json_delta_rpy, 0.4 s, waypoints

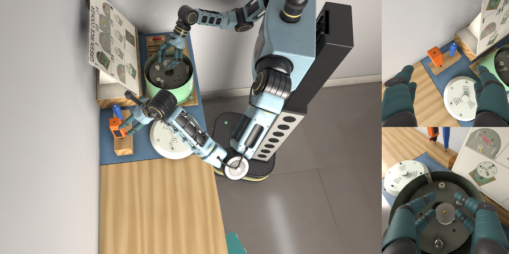R 487 1 956, 31 63 -71, 90 -44 0, 32, tips 19 -24 131, 19 24 131, -19 26 131, -19 -26 131. L 508 349 1079, 55 -16 -82, -27 -96 0, 112, tips 19 66 131, 19 -66 131, -19 -66 131, -19 66 131. Base. Camera 237 772 1971, 7 -42 -90, -98 -20 2

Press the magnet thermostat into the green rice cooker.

{"right": {"position": {"x": -5.9, "y": 18.4, "z": -7.9}, "rotation": {"roll": -0.2, "pitch": 0.1, "yaw": 0.5}, "thumb": {"thumb_x": 0.0, "thumb_y": 0.4, "thumb_z": 0.1}, "index": {"index_x": 0.0, "index_y": 0.1, "index_z": 0.0}, "middle": {"middle_x": 0.0, "middle_y": -12.1, "middle_z": -2.9}, "ring": {"ring_x": 0.0, "ring_y": 12.1, "ring_z": -3.1}}, "left": {"position": {"x": 0.0, "y": -0.1, "z": 0.0}, "rotation": {"roll": 0.0, "pitch": -0.1, "yaw": 0.0}, "index": {"index_x": 0.0, "index_y": -0.1, "index_z": -0.1}, "middle": {"middle_x": 0.0, "middle_y": -0.2, "middle_z": -0.1}, "ring": {"ring_x": 0.0, "ring_y": 0.1, "ring_z": -0.1}}, "base": {"forward": -0.1, "left": 0.1, "turn_left": 0.0}}
